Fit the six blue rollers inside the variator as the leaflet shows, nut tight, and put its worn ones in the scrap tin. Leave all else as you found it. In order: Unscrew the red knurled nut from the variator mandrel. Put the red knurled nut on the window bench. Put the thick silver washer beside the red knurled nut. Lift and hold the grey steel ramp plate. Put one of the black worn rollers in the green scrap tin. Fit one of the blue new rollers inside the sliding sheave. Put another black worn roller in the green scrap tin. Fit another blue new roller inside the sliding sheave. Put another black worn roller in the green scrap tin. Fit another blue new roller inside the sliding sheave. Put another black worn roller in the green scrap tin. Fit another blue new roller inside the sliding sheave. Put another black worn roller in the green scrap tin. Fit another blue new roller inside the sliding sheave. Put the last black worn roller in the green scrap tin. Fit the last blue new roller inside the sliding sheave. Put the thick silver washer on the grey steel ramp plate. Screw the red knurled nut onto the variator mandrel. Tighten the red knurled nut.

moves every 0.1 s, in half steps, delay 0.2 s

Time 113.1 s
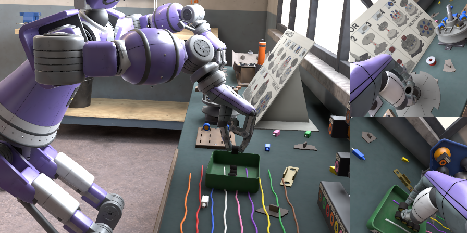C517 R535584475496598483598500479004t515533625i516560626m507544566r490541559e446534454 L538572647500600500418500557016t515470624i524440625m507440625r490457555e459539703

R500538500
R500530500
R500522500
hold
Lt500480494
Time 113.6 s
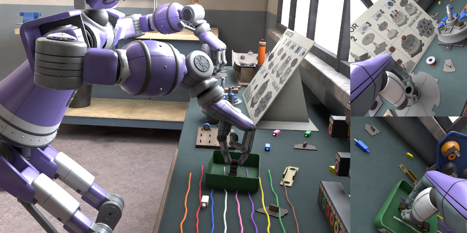C517 R535593476496599483598500479004t515533625i516560626m507544566r490541559e446536454 L538572647500600500418500557016t517470624i523439625m507440625r490457555e459539703

hold
hold
Rt500503499i500497499
Rt501500500i500499500
Rt500499500i500501500
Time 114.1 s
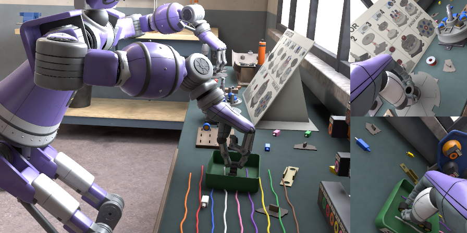C517 R535593476497599483598500479004t515533625i516560626m507544566r490541559e446536454 L538572647500600500418500557016t516470625i523439625m507440625r490457555e459539703

Rt500498500i500502500
Rt500498500i500502500
Rt500497500i500503500 Lt499480493
Rt500496500i499505500m500500502r500499503
Rt500497500m500501504r500499505
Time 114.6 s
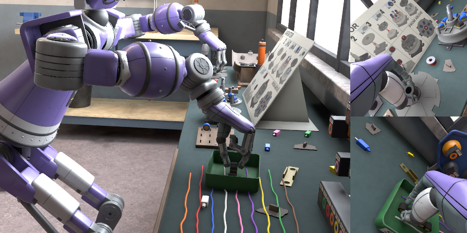C517 R535593476497599483598500479007t515531625i516562626m507544566r490541559e446536454 L538572647500600500418500557016t516470625i523439625m507440625r490457555e459539703

Rt500499500i499502500r500499505
Rm499500502
R500490500m499500502r500500502
R500470500m500500502
R500446504500498500500m500500502
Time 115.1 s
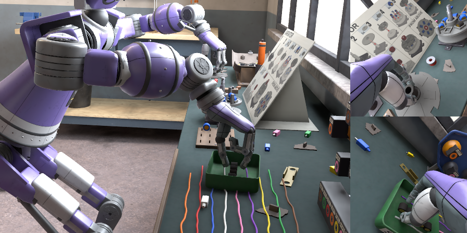C517 R535593476497599483598500479013t515528625i515566626m507545570r490540565e446536454 L538572647500600500418500557016t515470624i523439625m507439625r490457555e459539703

R499428514500496500500m500500502
R500436538498478501500
R503460569498448501500e505484504
R504482596497426499500m500499501e512486505
R504492603497422499500
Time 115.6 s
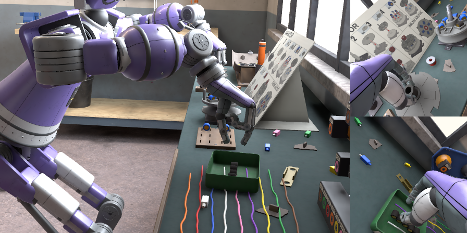C517 R535579481498598482599500490013t515528625i515566626m506545572r490540566e446534454 L538572647500600500418500557016t515470624i523439625m507439625r490457555e459539703

R503498610497418499500m500499501
R504500612497418499500m500500501
R506500611499420498500m500500501
R505500609499420498500e557486521
R506498611499418498500e564484526
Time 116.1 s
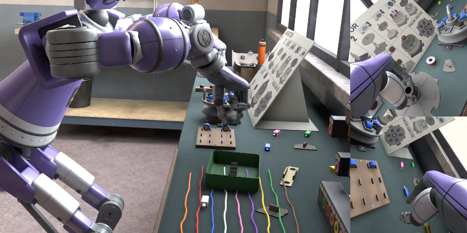C517 R537578508512598482582500557012t515528625i515566626m506544574r490540566e452531456 L538572647500600500418500557016t515470624i523439625m507439625r490457555e459540703

R506500611499418498500e574484535
R505506605501422497500
R503518589501432497500
R502528567502448499500
R503534535502474499500
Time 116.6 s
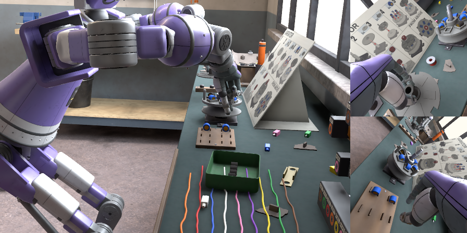C517 R539578536522597494525500597012t515528625i515566626m506544574r490540566e469527464 L538572647500600500418500557016t515470624i523439625m507439625r490457555e459539703

R500528509 Lt501480493i499509497m499511495
hold
R500504500
hold
hold
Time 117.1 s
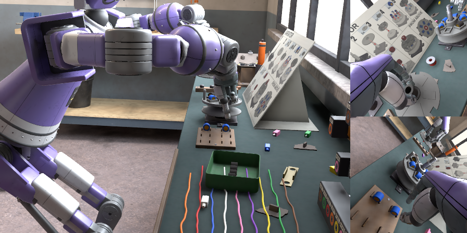C517 R539584543523597498509500600012t515528625i515566626m506544574r490540566e477531468 L538572647500600500418500557016t514470624i523439625m506439625r490457555e459539703

R499514498
R499526498498502501500
R499534498498504501500
R502530499e504502503
R500524500
R500516500499502498500
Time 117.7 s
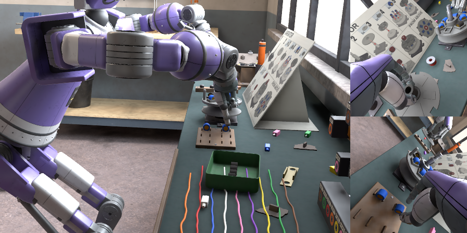C517 R539589543523597497510500600012t515528625i515566626m506544574r490540566e477533468 L538572647500600500418500557016t514470624i523439625m506439625r490457555e459539703

hold
hold
hold
R500500500t500506500i501492500
hold
Rt500506499i501492499
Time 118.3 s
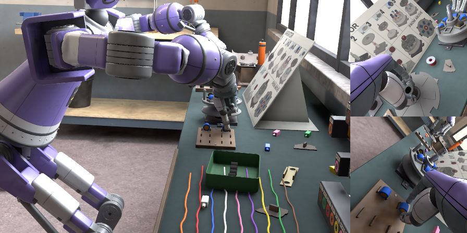C517 R539592543523597497511501599012t515528625i515566626m506544574r490540566e477533468 L538572647500600500418500557016t514470624i523439625m506439625r490457555e459539703

Ri501493499
Rt500505499i501493498
Rt501509497i502490496m500500497r500500498
Rt501513496i502487495r500500497
Ri502488496m500500497r500500497
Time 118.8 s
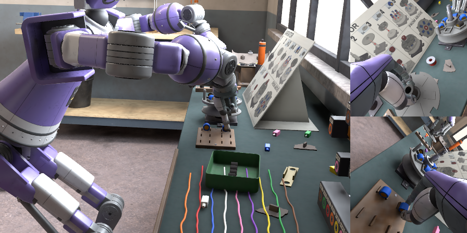C517 R539592543523597497511501599004t515532625i516559626m506544574r490540566e477533468 L538572647500600500418500557016t514470624i523439625m506439625r490457555e459539703

R500492500m500500497r500500497
R500478500m500500497r500500497
R499454503500502500500m500500497r500500497
R498430505500508500500
R499412514500528500500m500500497r500501497
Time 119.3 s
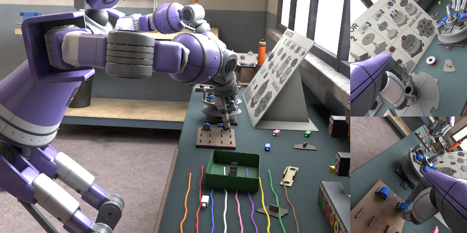C517 R539591543523597497511501599003t515533624i516558626m506544569r490540561e477533468 L538572647500600500418500557016t514470624i523439625m506439625r490457555e459539703

R502404529500554500500e498430513
R501402540500574500500 Lt502481494
R500410550500582500500m500500497r500501499e522428540
R502418558502584499500e544448560
R504438575502588499500e566450592
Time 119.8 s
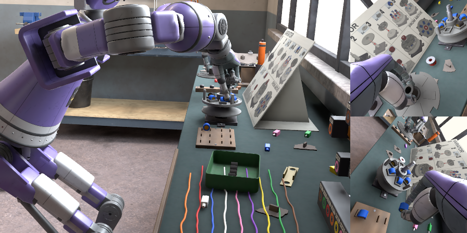C517 R539569548521597489543501590003t515533624i516558626m506544566r490541557e477519471 L538572647500600500418500557016t515470624i523439625m506439625r490457555e459540703

R504464596502590499500t502512497m500501499r499501499e582456626
R503482614502592499500
R504496621502592499500
R504512603500578500500
R502532574500556500500
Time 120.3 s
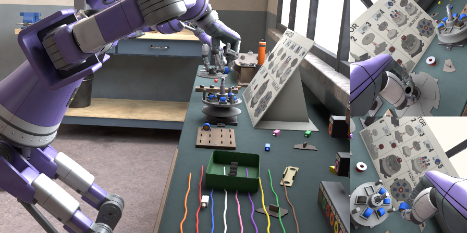C517 R540555569508597478594500533003t515533624i516558626m507545563r489543556e494506498 L538572647500600500418500557016t515470624i523439625m506439625r490457555e459539703

R501550540500532500500
R500564516e514524531
R499564503e512524509
R499548498502500499500e508518502
R500528500
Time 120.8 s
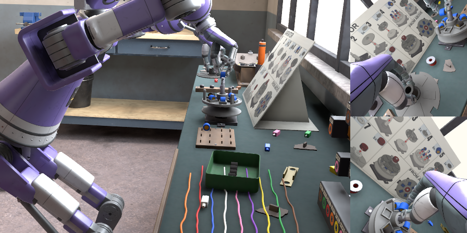C517 R540564585497597476599500490003t515533625i516558626m507545563r489543556e502506526 L538572647500600500418500557016t515470624i523439625m506439625r490457555e459539703

R500512500
hold
hold
R499512498500494500500
R498522496500490500500
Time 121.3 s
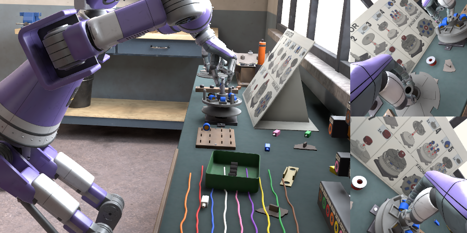C517 R540571585498597477599500490003t515533625i516558626m507545563r489543556e503509526 L538572647500600500418500557016t515470624i523439625m506439625r490457555e459539703

R498526496
R499522498
R500522500
R498520501
hold
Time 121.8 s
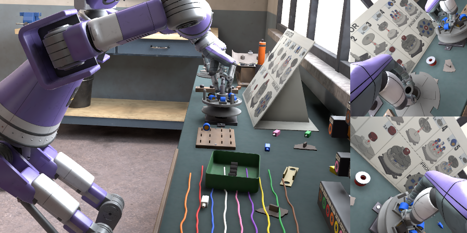C517 R540576585499597477600500494003t515533625i516558626m507545563r489543556e504512524 L538572647500600500418500557016t515470624i523439625m506439625r490457555e459539703

hold
R501502502t503512496
hold
hold
R500500500
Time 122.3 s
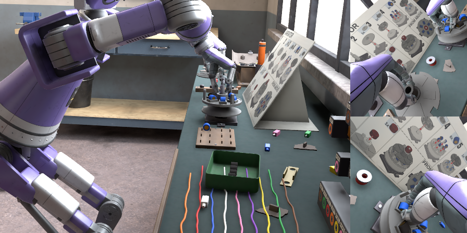C517 R540578585499597477600500494003t516533625i516558626m507545563r489543556e505513525 L538572647500600500418500557016t515470624i523439625m506439625r490457555e459539703

hold
hold
hold
R500500500
hold
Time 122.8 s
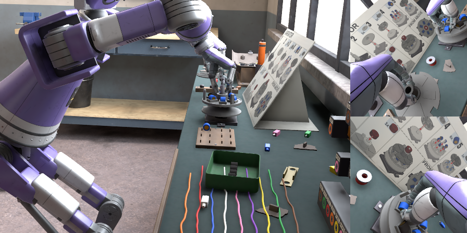C517 R540578585499597477600500494003t517533624i516558626m507545563r489543556e505513524 L538572647500600500418500557016t515470624i523439625m506439625r490457555e459539703

hold
Rt500512496
hold
Rt500506498i500494498
Rt501500500i500499500
Rt501499500i500501500
Rt501499500i501502500
Rt500498500i500503500
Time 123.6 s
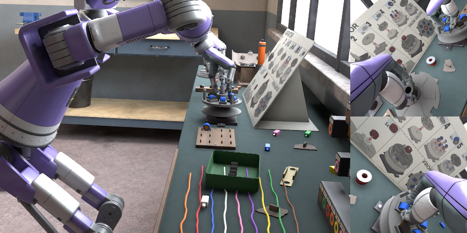C517 R540578585499597477600500494005t516532624i516558626m507545563r489543556e505513524 L538572647500600500418500557016t515470624i523439625m506439625r490457555e459539703

Rt500498500i500504500
Rt500497500i499505500
Rt500499500i499505500
Ri499505500
Rt500499500i500505500
